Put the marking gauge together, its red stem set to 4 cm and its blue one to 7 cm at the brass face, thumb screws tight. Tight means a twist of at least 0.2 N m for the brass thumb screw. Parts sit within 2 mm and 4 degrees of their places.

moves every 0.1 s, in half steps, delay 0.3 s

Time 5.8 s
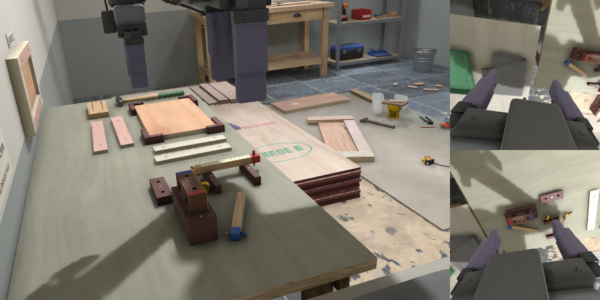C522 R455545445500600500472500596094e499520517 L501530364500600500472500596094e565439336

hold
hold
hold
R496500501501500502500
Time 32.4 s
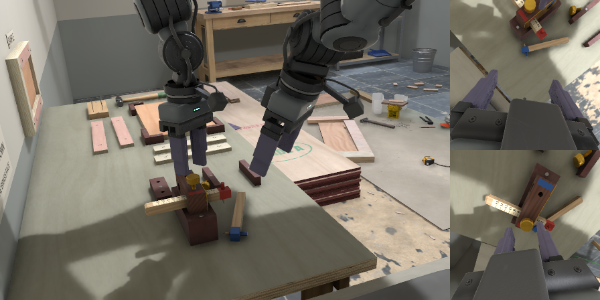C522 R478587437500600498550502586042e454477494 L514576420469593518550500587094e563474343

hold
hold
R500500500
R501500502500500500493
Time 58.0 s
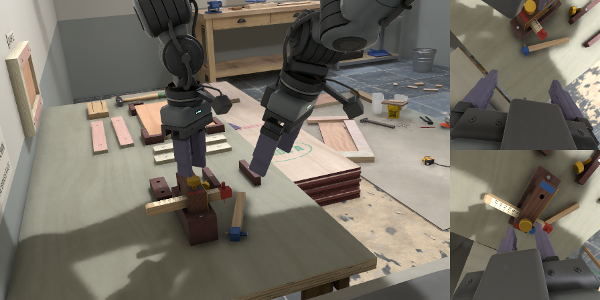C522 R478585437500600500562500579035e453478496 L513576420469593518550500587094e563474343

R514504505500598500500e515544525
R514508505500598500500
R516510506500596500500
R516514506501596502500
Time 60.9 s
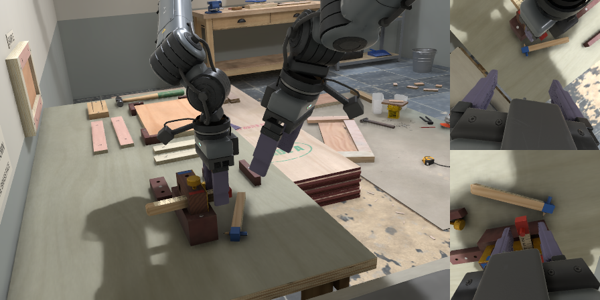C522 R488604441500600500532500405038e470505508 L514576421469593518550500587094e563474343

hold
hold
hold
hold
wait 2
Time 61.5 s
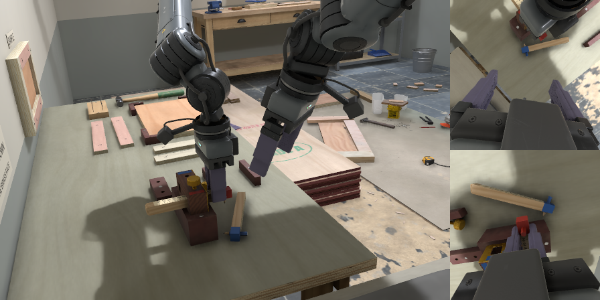C522 R488604441500600500532500405017e470505508 L514576421469593518550500587094e563474343

R500500500500500500521
hold
hold
hold
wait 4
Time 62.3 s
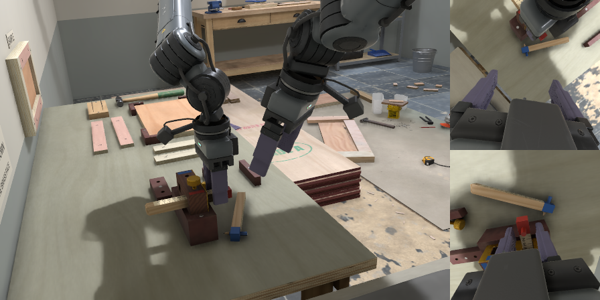C522 R488604441500600500532500405038e470505508 L514576421469593518550500587094e563474343

R500470500
R500442500500500500503
R493438498
R491448496502494499500
R486462495502466499500
R484476494500436500500
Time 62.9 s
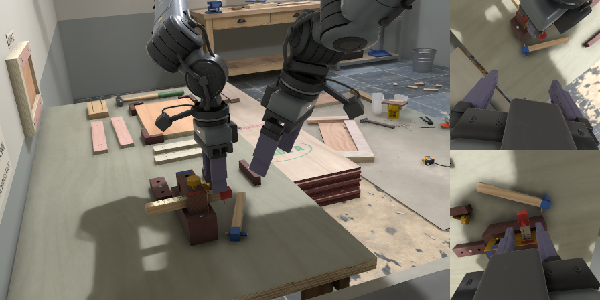C522 R488595441500600499532499405038e467503509 L514576421469593518550500587094e563474343

R484486494500418500500
R486490493500410500500
R486494495500408500500
R487496497500408500500
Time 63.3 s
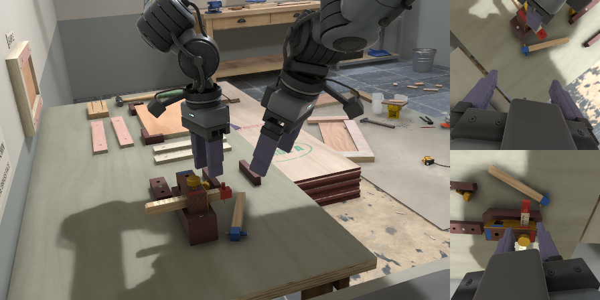C522 R485589440500600500568500427041e462497506 L514576421469593518550500587094e563474343

R487496497500406500500
R488496495500406500500
R488496495500406500500
R488498495500406500500
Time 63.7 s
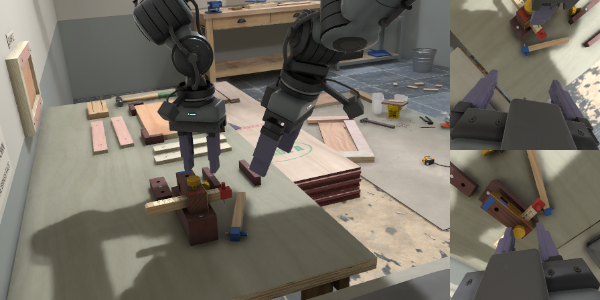C522 R482587439500600500599500489041e457489502 L514576421469593518550500587094e563474343

R491500496500406500500
R491500498500408500500
R493500498500408500500
R493504498500412500500
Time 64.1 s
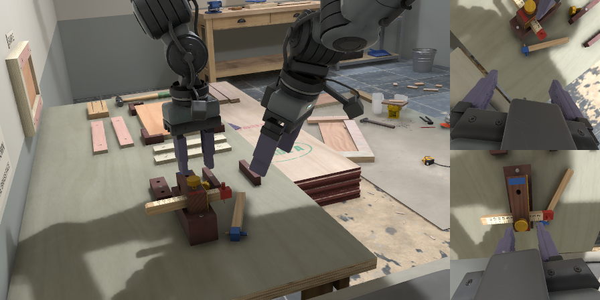C522 R479587438500600500582500558041e455482497 L514576420469593518550500587094e563474343

R495510497500428500500e502486485
R498518499500448500500
R500532500500472500500
R500538500
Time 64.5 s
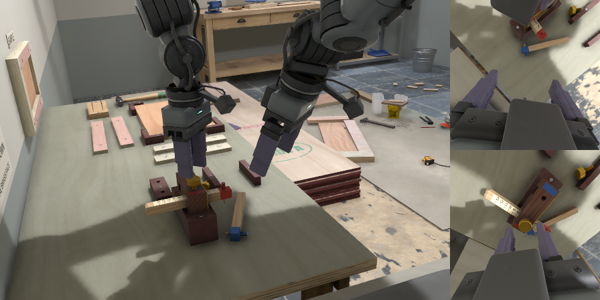C522 R478588437500600500531500595041e454476493 L514576420469593518550500587094e563474343

R500526500
hold
hold
R500500500
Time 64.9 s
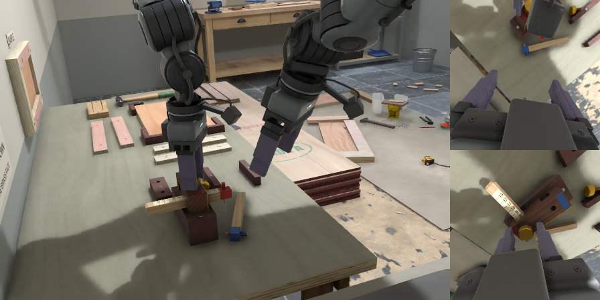C522 R478595437500600500519500598041e457479491 L514576421469593518550500587094e563474343

R500502500500500500493
R502502501
R505502503
hold
hold
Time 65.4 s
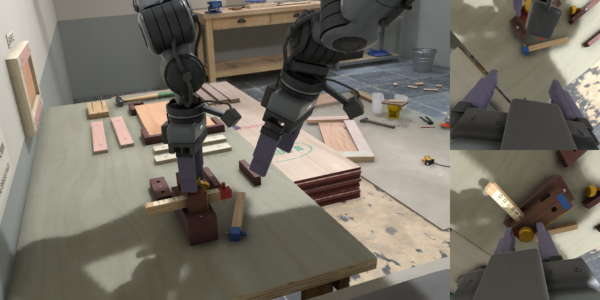C522 R478595437500600500519500598041e457479491 L514576421469593518550500587094e563474343

R500500500500500500466
hold
R500500500
hold
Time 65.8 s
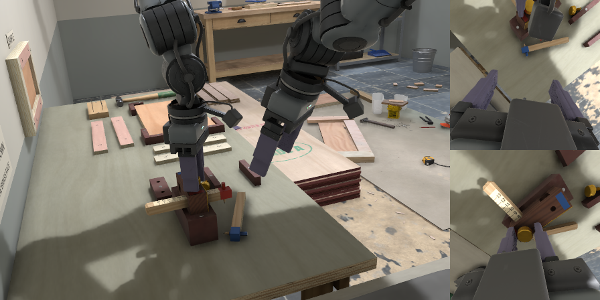C522 R478595437500600500519500598027e457479491 L514576420469593518550500587094e563474343

R500500500500508500500
R500500500500544500500
R500500500500582500500
R500500500500600500500
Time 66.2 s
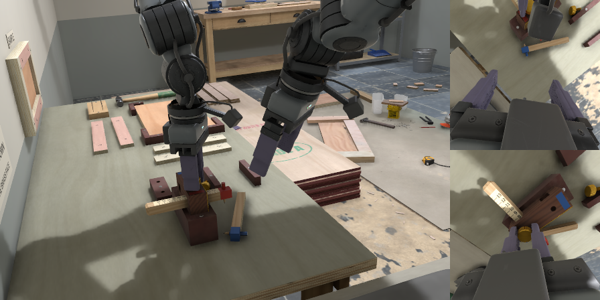C522 R478595437500600500521500598025e457479491 L514576420469593518550500587094e563474343

R500500500499602498500
R500500500499602498500
R500500500500602500500
R502500499500602500500
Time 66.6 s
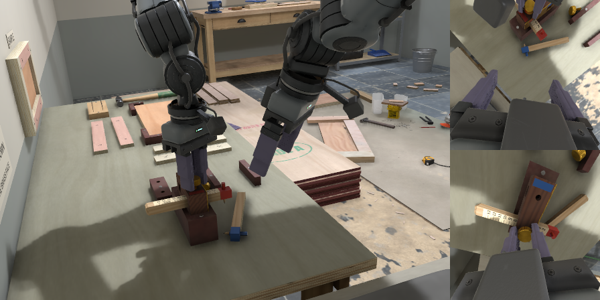C522 R478595437500600500579500561025e458486497 L514576420469593518550500587094e563474343

R502500501500602500500
R500500500500602500500
R500500500499602498500
R502500499499602498500
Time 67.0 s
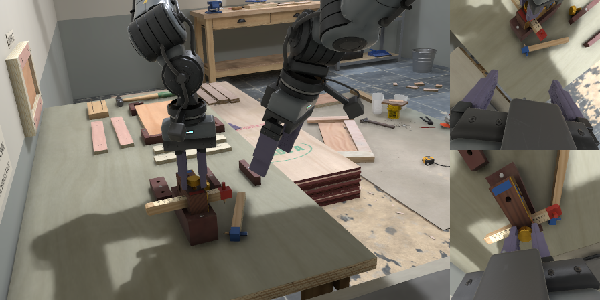C522 R478595437499600500599501488025e461493502 L514576420469593518550500587094e563474343

R502500499500602500500
R502500499500602500500
R502500499499602498500
R502500499499602498500
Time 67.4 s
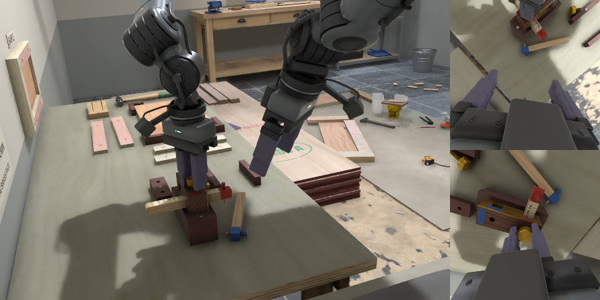C522 R478595437500600500569500428025e464498505 L514576421469593518550500587094e563474343

R502500499500602500500
R502500499500602500500e536532519
R502500499500602500500
R500500500500602500500
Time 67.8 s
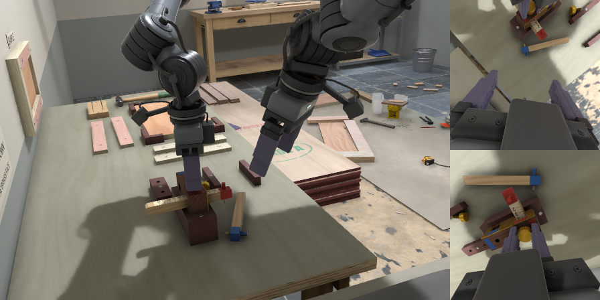C522 R478595437500600500488500401025e471506509 L514576421469593518550500587094e563474343

R500500500499602498500
R502500499500602500500
R502500499500600500500
R502500499500600500500
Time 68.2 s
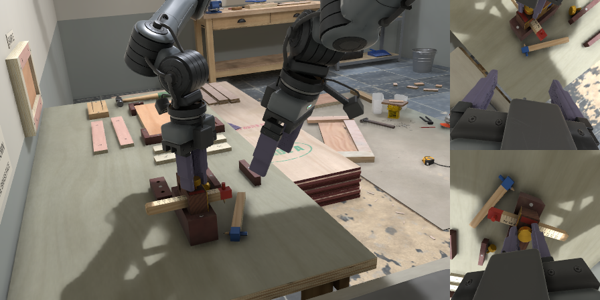C522 R478595437500600500421500438025e480513513 L514576420469593518550500587094e563474343

R500500500500602500500
R501500498500602500500
R502500499500602500500
R502500499500602500500
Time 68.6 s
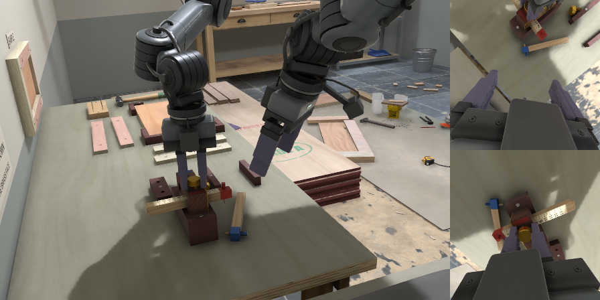C522 R478595437500600500401500511025e490518516 L514576420469593518550500587094e563474343

R500500500500602500500
R500500500500602500500
R502500499500596500500
R500500500500566500500
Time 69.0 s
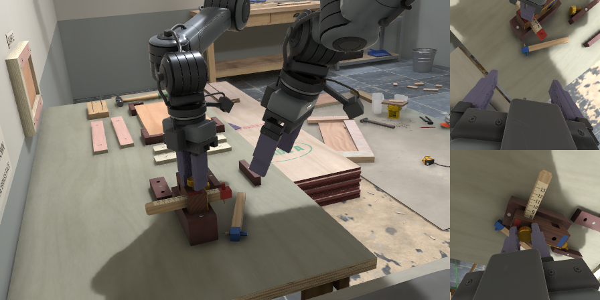C522 R478595437500600500437500578025e500522519 L514576420469593518550500587094e563474343

R499500498500532500500
R498500499500514500500
R498500501498510501500
R498500501499512502500
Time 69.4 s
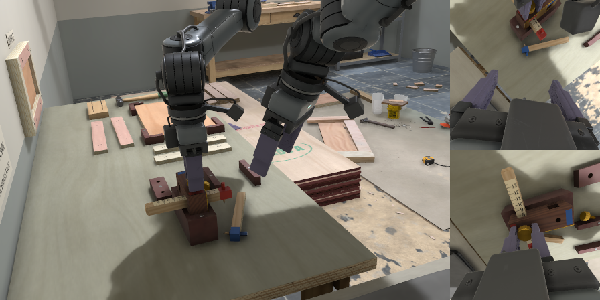C522 R478595437500600500481500598025e505523520 L514576420469593518550500587094e563474343

R500500500501512502500
R500500500500512500500
R500500500500512500500
R500500500500512500500
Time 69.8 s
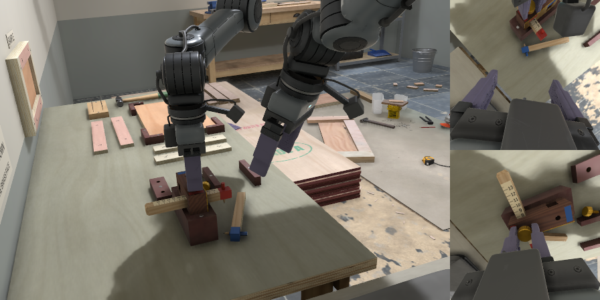C522 R478595437500600500489500599025e505523521 L514576421469593518550500587094e563474343

R500500500500514500500
R500500500500514500500
R500500500500512500500
R500500500500512500500
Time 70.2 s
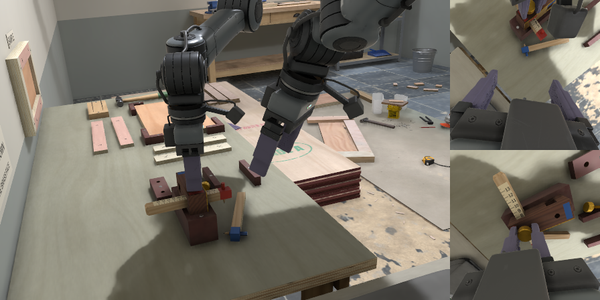C522 R478595437500600500497500600025e506523521 L514576420469593518550500587094e563474343

R500500500500514500500
R500500500500514500500
R500500500500514500500
R500500500500514500500
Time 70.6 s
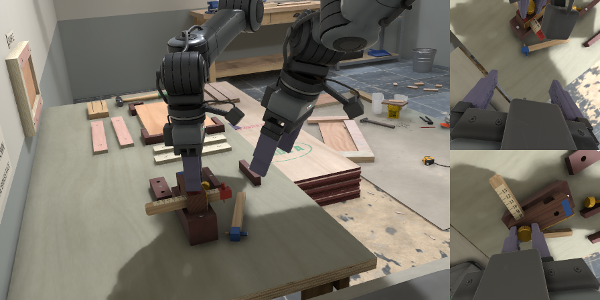C522 R478595437500600500504500600025e506523521 L514576420469593518550500587094e563474343

R500500500500514500500
R500500500500514500500
R500500500500512500500
R501500502500512500500
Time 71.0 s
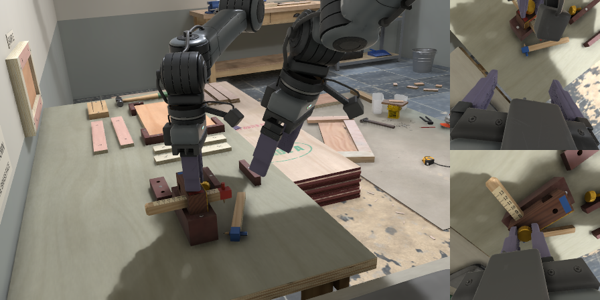C522 R478595437500600500513500599025e507523521 L514576420469593518550500587094e563474343

R501500502500514500500
R501500502500514500500
R499500502500512500500
R499500502500512500500
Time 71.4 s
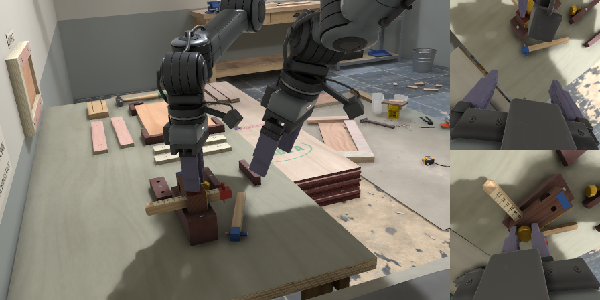C522 R478595437500600500520500598025e508523521 L514576420469593518550500587094e563474343

R499500502500512500500
R501500502500508500500
hold
hold
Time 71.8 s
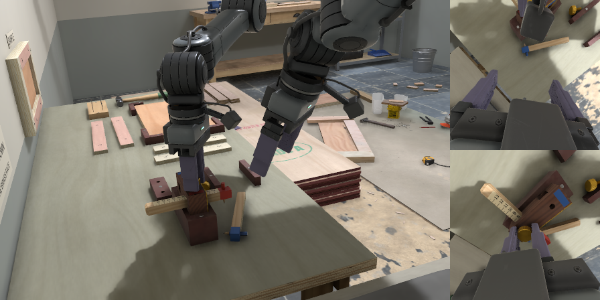C522 R478595437500600500528500596025e508523521 L514576420469593518550500587094e563474343

R501500502500502500516
hold
hold
hold
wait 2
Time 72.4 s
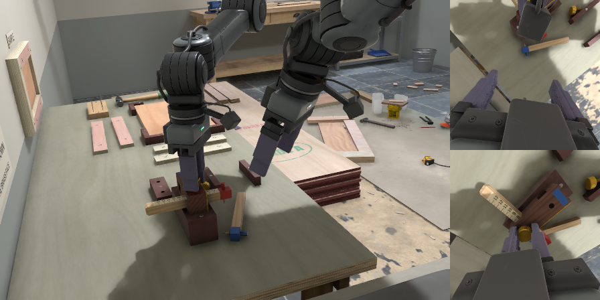C522 R478595437500600500529500596032e508523521 L514576420469593518550500587094e563474343

hold
hold
R500474500 L491502513517486493460
R500450500500498500505 L483504523534470489460
R500456500498480501500 L478506527543462484460
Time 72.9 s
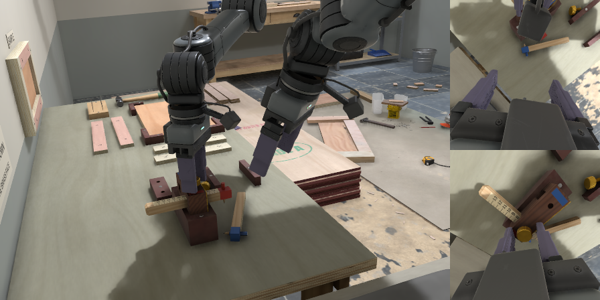C522 R478595437500600500530500595041e508523521 L514576421469593518550500587094e563474343

R502476501494458502500 L481506530549458481500
R508488506490436503500 L481504530551458476500
R515496508489420505500 L481502530550460472462
R518502512489416507500e491502527 L483502528546466471500
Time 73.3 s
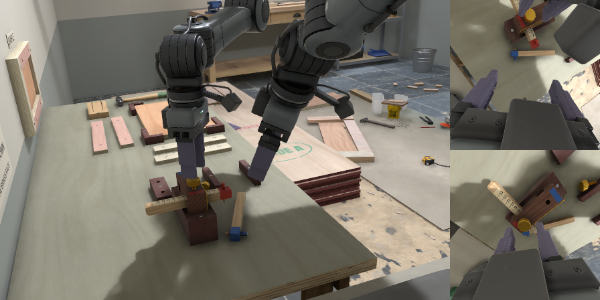C522 R479587438499600497514503599046e510524523 L510577426471588538523468592084e561475343

R518506514490414509500e480502532 L484502525540470472500
R519510516489414511500 L484502519533476477500
R525514516489416513500 L488502516524482481500
R528518519490416515500 L494502510513490488500
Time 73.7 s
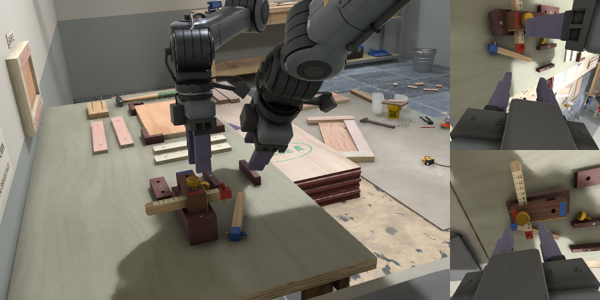C522 R482587440498599488452509587046e509525530 L506578432476576560489436576046e559477344

R529524521490418517500
R536540527492426517500
R542554534493438514500
R541566537496464507500
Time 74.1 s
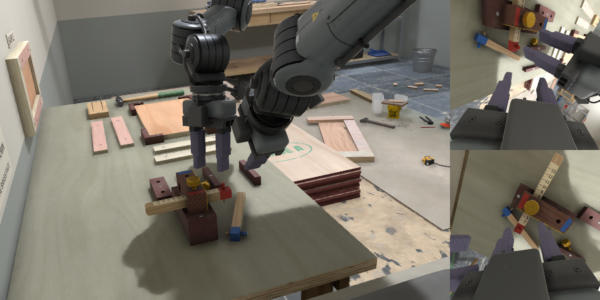C522 R488591444497598479408506540046e496523541 L504578435477571567476429567046e558479345

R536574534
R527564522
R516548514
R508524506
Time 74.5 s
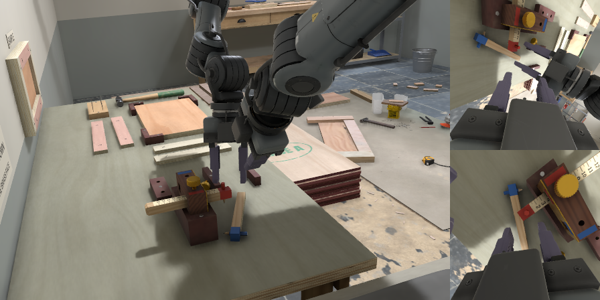C522 R497605452497597475401500511046e487519547 L504578435477571567477429567046e558479345

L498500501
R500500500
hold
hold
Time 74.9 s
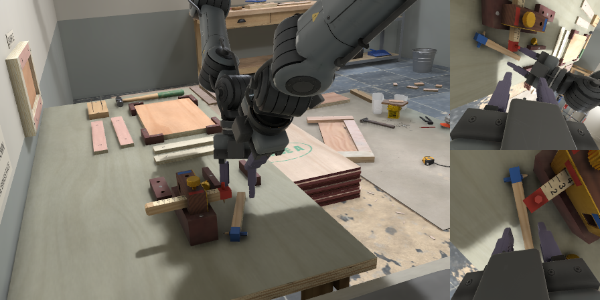C522 R499612454497597475401500511046e487520547 L504578435477571567477429567046e558479345

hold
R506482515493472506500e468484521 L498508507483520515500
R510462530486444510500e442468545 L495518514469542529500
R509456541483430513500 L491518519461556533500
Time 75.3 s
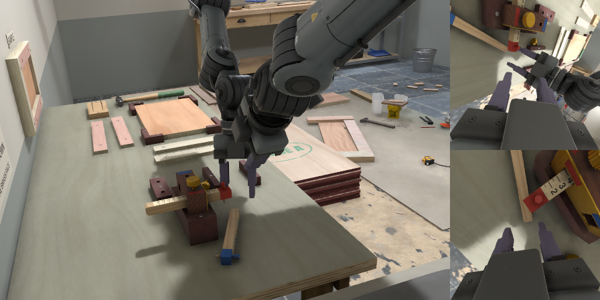C522 R499612454497597475401500511046e487520547 L504578435477571567477429567046e557480345

R514454538479422516500 L493516514456564535500e451518511
R516454535477420521500 L497512511455568533500e445516513
R514456536473422524500 L495508514458570528500
R514456536472422526500 L495508514459572524500
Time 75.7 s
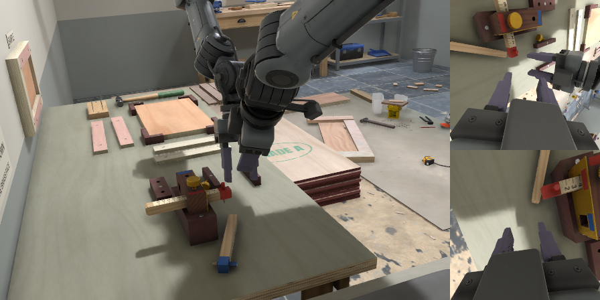C522 R502602461503593463408488462046e474511557 L503582438482583553523451584046e550483347

R514456536471424529500 L495508512460576519500
R514456536469426531500 L495510512462578514500
R514456536468428536500 L495510514464578512500e406520550
R514454536466434536500 L496514516465578508500e397520563
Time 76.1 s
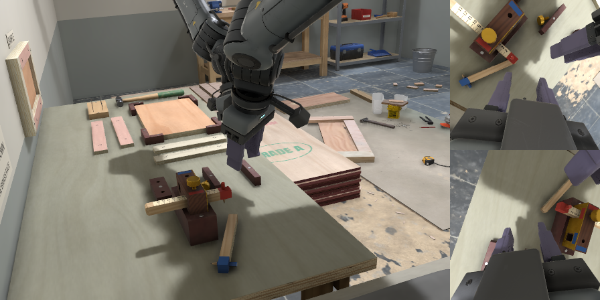C522 R505592469512585448449461424046e464500567 L502584440489594533573485566046e536488352

R514456536468440536500 L492522517466578503500e399522579
R511462532473452530500e510470551 L490540525470568498500e413528590
R509470525479464522500 L490560532478552496500e434532593
R507484517489480513500 L491582534489530497500e465536578
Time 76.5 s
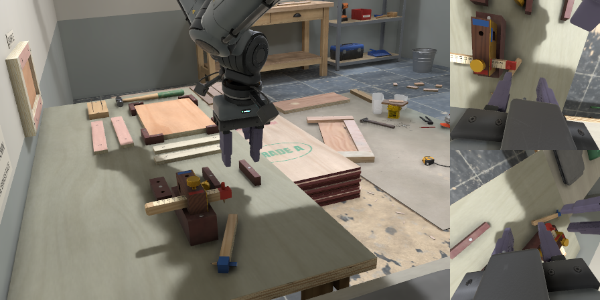C522 R508582477520575437504435424046e461490577 L500587444496599511599503513046e515493365

R501494504 L491592529e492536560
L495580518
L497558511
L497530505
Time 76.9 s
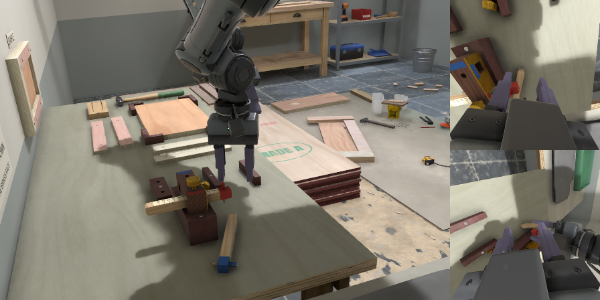C522 R509578481523571433523430433046e462487583 L498604451499600501599501487046e506500382

L501508502500500500500
hold
hold
L499516498500498500500
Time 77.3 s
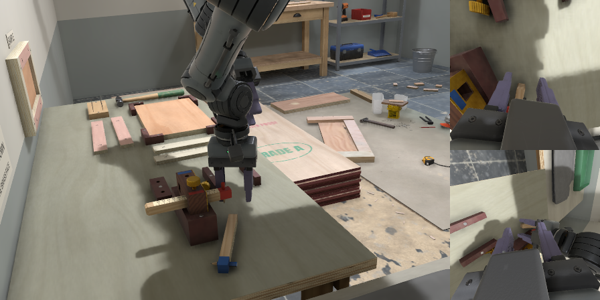C522 R509578481523571433523430433046e462487583 L497612452500600501599501488046e507503386

L499532498
L500538500
L499534502
L501520502
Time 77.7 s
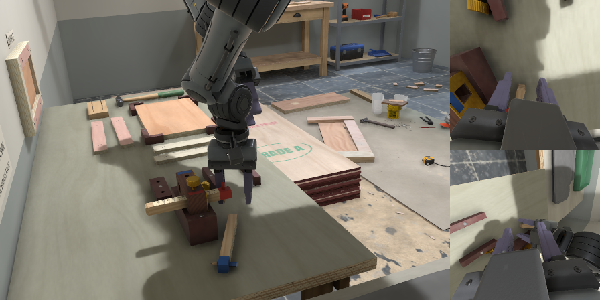C522 R509578481523571433523430433046e462487583 L497615452500600501599501488046e507504387

hold
hold
L499500498500500500460
L500500500500500500460
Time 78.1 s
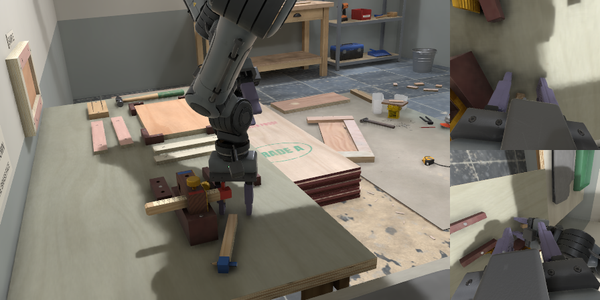C522 R509578481523571433523430433046e462487583 L497620452500600501599501488046e508506390

L500500500498500501460
hold
hold
L499500498500500500469
hold
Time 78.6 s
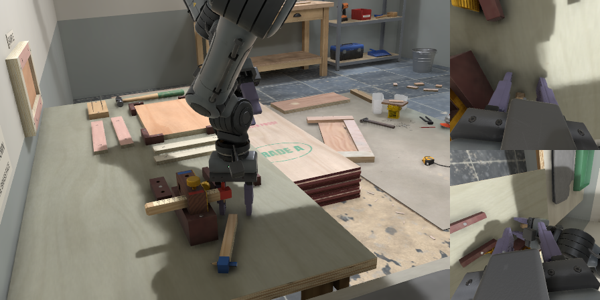C522 R509578481523571433523430433046e462487583 L497620452499600500599501488031e508506390

hold
hold
hold
hold
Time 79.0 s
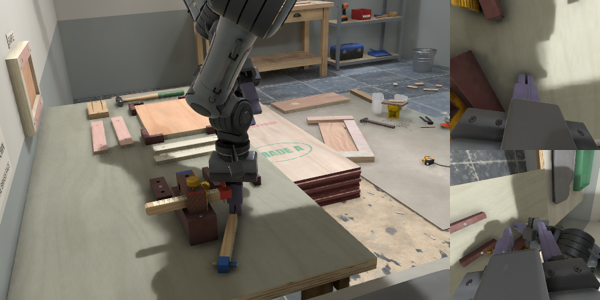C522 R509578481523571433523430433046e462487583 L497620452499600500599501488002e508506390

hold
L500500500500500500540
L500500500500500500540
L500500500500500500540
L500500500500500500540
L500500500500500500540
L500500500500500500537
hold
